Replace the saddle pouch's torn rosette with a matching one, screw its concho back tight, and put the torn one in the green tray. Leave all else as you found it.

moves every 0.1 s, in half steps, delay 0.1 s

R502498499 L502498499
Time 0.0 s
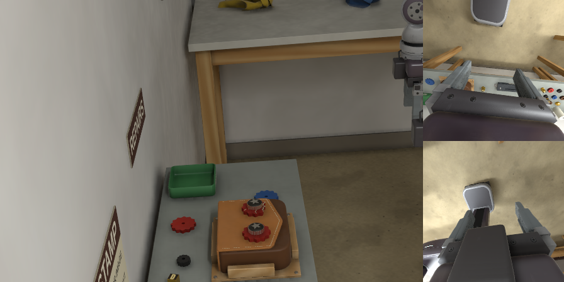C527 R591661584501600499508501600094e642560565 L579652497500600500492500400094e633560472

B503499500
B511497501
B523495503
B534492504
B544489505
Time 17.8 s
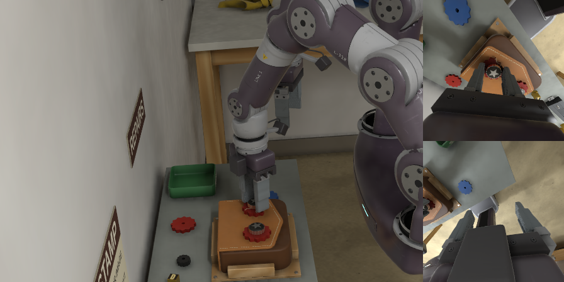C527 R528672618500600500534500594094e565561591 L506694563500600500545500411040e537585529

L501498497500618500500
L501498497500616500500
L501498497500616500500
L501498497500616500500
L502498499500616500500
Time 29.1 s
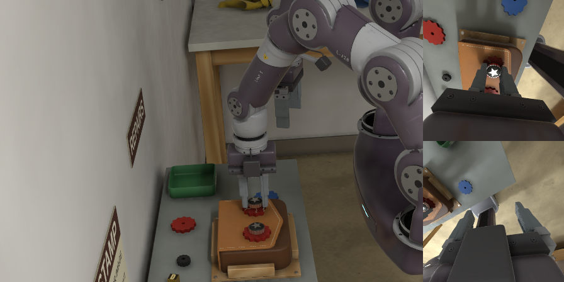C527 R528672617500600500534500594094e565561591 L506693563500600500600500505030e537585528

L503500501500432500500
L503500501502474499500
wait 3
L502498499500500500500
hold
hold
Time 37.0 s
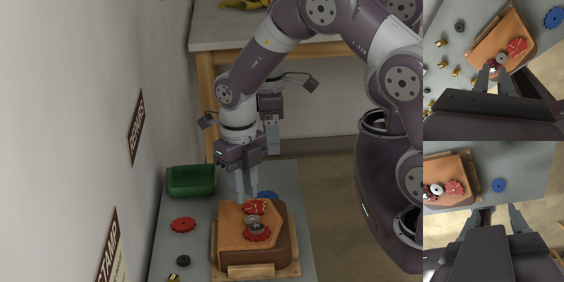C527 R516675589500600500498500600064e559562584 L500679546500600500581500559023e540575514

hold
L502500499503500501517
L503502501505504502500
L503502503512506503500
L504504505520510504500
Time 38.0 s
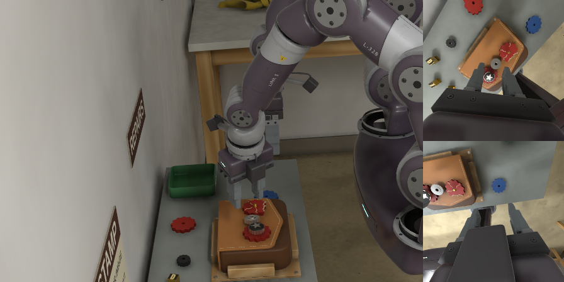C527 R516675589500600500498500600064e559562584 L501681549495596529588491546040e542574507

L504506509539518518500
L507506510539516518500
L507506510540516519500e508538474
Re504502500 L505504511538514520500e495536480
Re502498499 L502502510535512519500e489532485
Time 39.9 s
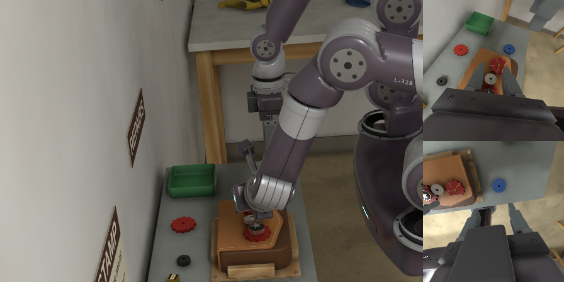C527 R516675589500600500498500600064e559563584 L503685553484558580598501519040e543591497

L500514500502500499500
L500526500e472518506
L500530500e468516508
L500528500e476516506
L502522499e486516504
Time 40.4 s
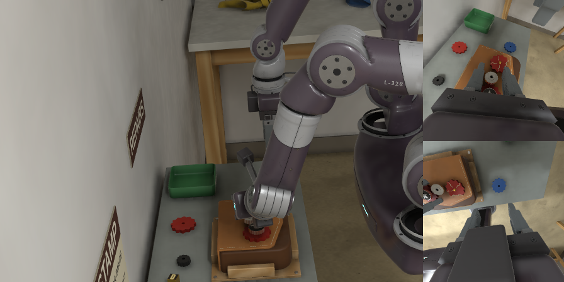C527 R516675589500600500498500600064e558562584 L503689553485558580598500519040e539593498

L504514498e495510502
L502506499500500500500e498504501
Le500502500
hold
hold
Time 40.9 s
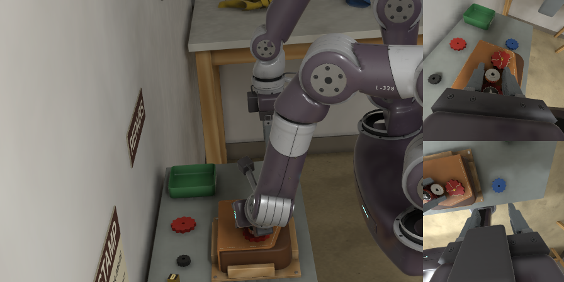C527 R516675589500600500498500600064e559562584 L502693553485558580598500519040e537596498

hold
L502498499500500500483
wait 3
L502500499500500500492
hold
hold
L502486499
L502470499499502503500
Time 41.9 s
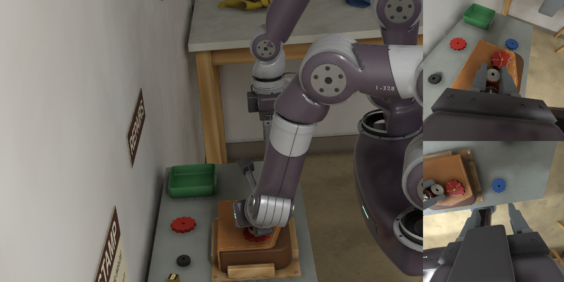C527 R516675589500600500498500600064e559563584 L503693553485558580598499519029e537596498

L502458499497512517500
L502456499493524534500
Re500498500 L498458501492538554500e509470496
L496464502490550570500e497476499
L492476501488556580500e497486499
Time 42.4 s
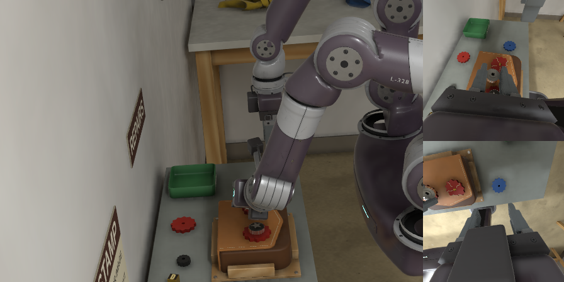C527 R517675589500600500498500600064e559562584 L502683553484558580597525502029e542589497

L487484501486558585500e501496497
L487488501485558588500e499502498
L487492501485558588500e497504499
L487496501485556588500e494506501
Re502500499 L486498502484556591500e499512498
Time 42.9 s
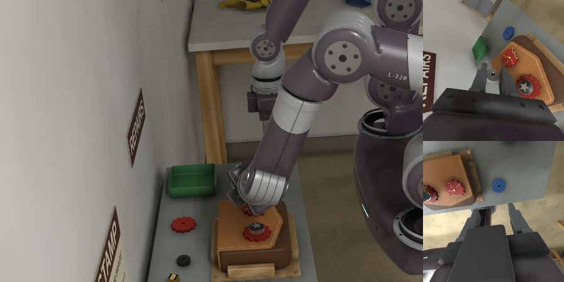C527 R516675589500600500498500600064e559562584 L499679554483554582538581455029e541588496

L486498502484554591500e500512500
Re500498500 L487500501484554591500e499512498
Re498496501 L487502501482554592500e501516497
L487504501481552590500e496514500
L487508501482548587500
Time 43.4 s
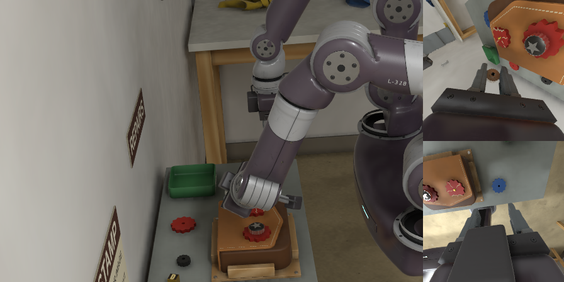C527 R516675589500600500498500600064e559562584 L495679555481551584443564449029e541592496

L489514500484544582500
L494522501486536566500
L496528500488526547500e482524504
L497532499495514527500e474520505
Re500498500 L500532500e482524504
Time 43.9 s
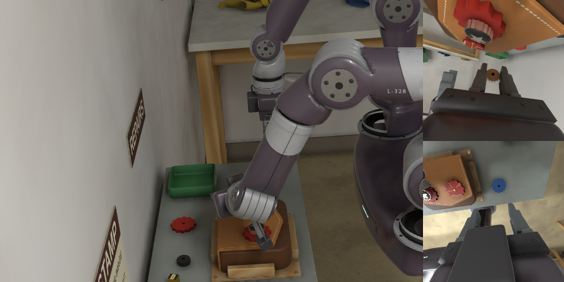C527 R516675589500600500498500600064e558562584 L492685555480549585403504474029e539598496

L502528499
L504522498
L502516499
L502510499
hold
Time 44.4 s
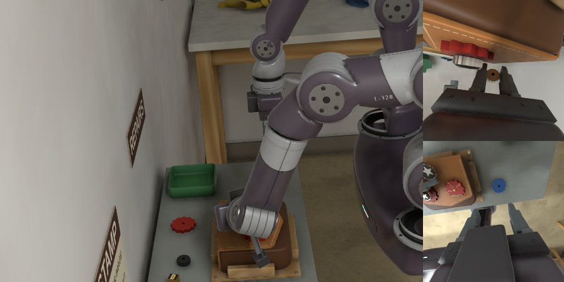C527 R516675589500600500498500600064e558562584 L492692555479548585403500476029e535603497

L502500499
hold
hold
hold
L502498499500500500510
hold
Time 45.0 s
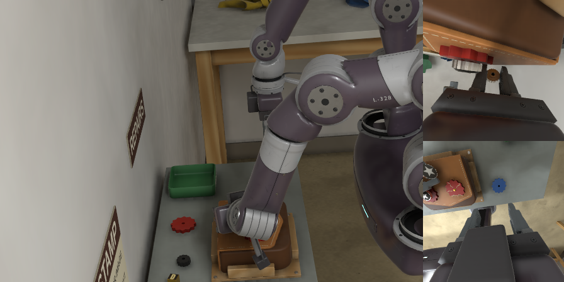C527 R516675589500600500498500600064e558562584 L492693555479548585403500476030e535604497

hold
hold
hold
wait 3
L502484499501500502500
L502470499499502503500
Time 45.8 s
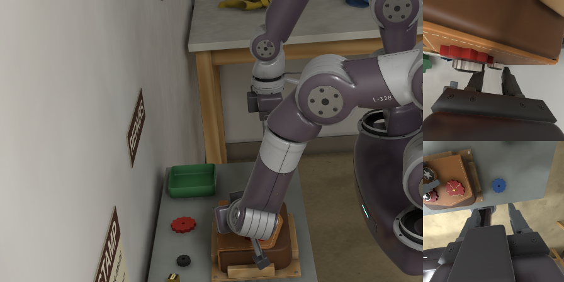C527 R516675589500600500498500600064e558562584 L492693555479548585403501476039e535604497

L502468499493500499500
L502474499485498496500
L502482499478494486500
L501488497472486473500
L501496497469474461500
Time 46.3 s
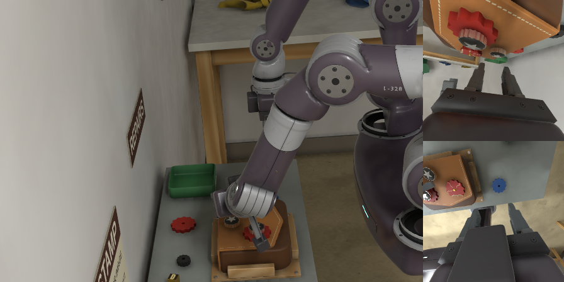C527 R516675589500600500498500600064e558562584 L492686555480557579403502474039e539595498

L502500495469464455500
L502502495468458453500
L502504495469454455500
L502504495468450459500
L502502495466450465500
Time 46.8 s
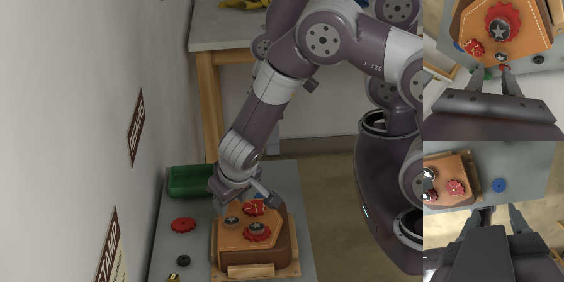C527 R516675589500600500498500600064e558562584 L493687553488586549428526436039e535580508

L502502495467452471500
L502500495470452476500
L502500495469450481500
L503500492468446482500
L500498491469448485500
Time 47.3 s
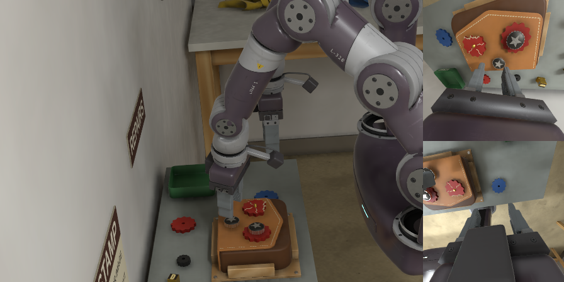C527 R516675589500600500498500600064e558562584 L493688552495598520466517408039e532578516

L500498491476458491500
L501498493483472497500
L503498497493488499500
hold
hold
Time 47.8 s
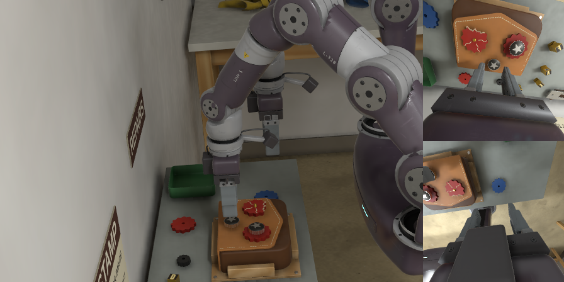C527 R516675589500600500498500600064e558562584 L493688551500600500498500400039e531581521

hold
hold
L502508499
L503520497
L503528497
L503530497
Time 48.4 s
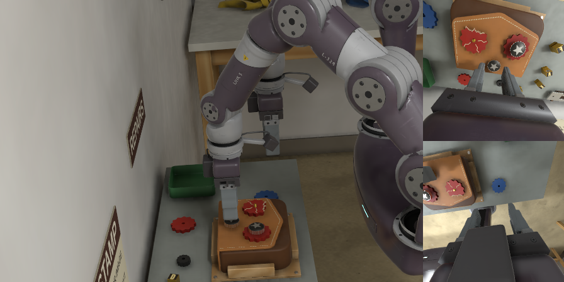C527 R516675589500600500498500600064e558562584 L493690551500600500498500400039e530582522

L502526499
L502518499
hold
hold
hold
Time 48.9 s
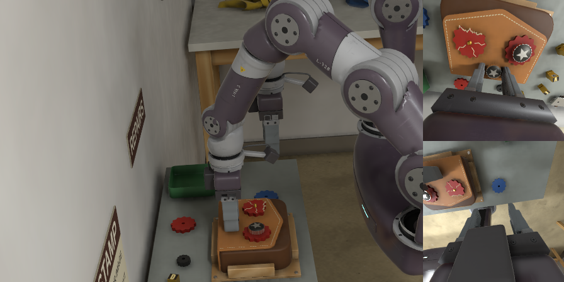C527 R516675589500600500498500600064e558562584 L493696551500600500498500400039e528585524

hold
hold
L502500499500500500484
hold
hold
hold
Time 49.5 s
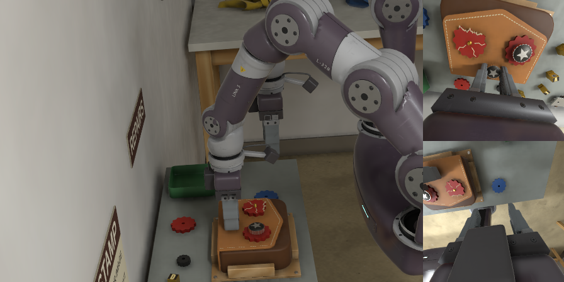C527 R516675589500600500498500600064e558562584 L493696551500600500498500400029e528585524

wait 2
L501492497500500500490
L501484497
L502478499
L504472498500496500500
L502464495500480500500
L502458490500462500500
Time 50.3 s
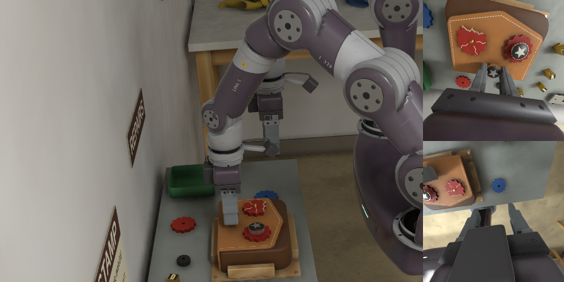C527 R516675589500600500498500600064e558562584 L493692551500600500499500400029e529583522

L501458484500444500500
L501460478500430500500
L502466471500422500500
L501472462500420500500
L503480457500420500500
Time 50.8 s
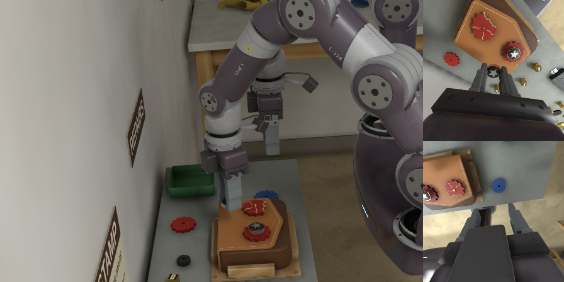C527 R516675589500600500498500600064e558562584 L493682546500600500551500414029e533576517

R501498497 L502486455501418502500
R497500484500496500500 L503492453501416502500
R490502469500492500500 L503498453500416500500
R485506452500486500500 L501500453500416500500
R479508439500482500500 L501502453500416500500
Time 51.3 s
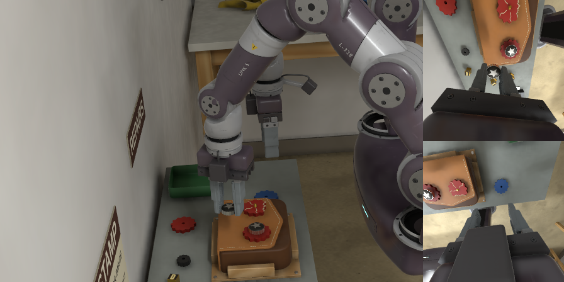C527 R515676586500600500495500600064e557562583 L493679534499600500597501475029e535572510

R473512426500478500500 L501506458500418500500
R470516419498478501500 L501508462500418500500
R473518426498482501500 L502510471500420500500
R481518443498488501500 L502512481500426500500e489500496
R488518464e481516482 L502510490498438501500e487500501
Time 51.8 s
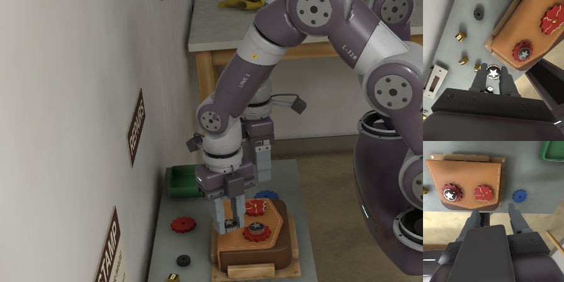C527 R508680568501600501477499597064e548566576 L492681524500600501586500551029e534572505

R494516481 L503508497498454501500
R499508492 L504504498500474500500
hold
hold
hold
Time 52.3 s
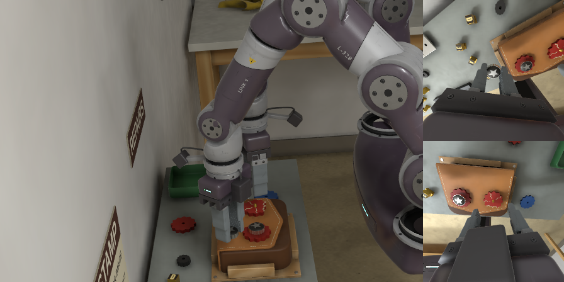C527 R506683562500600500475500597064e545568573 L492683522500600500563500578029e532572505

hold
hold
hold
R503498501
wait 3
R500516500
R500534500500498500500
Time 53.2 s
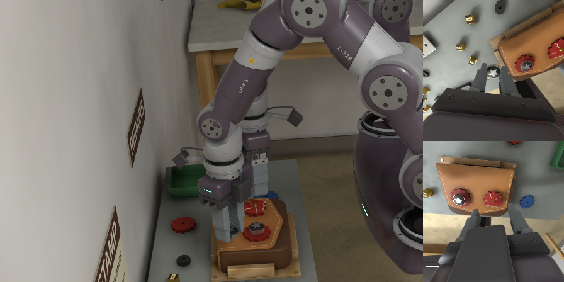C527 R506684562500600500475500597064e545568573 L492683522500600500563500578029e532572505

R500548500
R500554500
R502544499
R502530499
R502514499
